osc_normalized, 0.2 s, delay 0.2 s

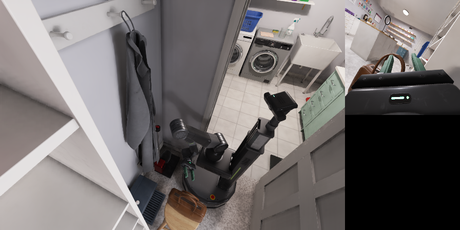R 168 346 803, -43 87 26, 79 22 57, 50. Camera 136 782 1865, 27 -63 -73, -90 -43 4

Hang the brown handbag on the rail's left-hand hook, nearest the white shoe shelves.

[0.001, 0.000, -0.096, 0.000, 0.000, 0.000, 0.09]
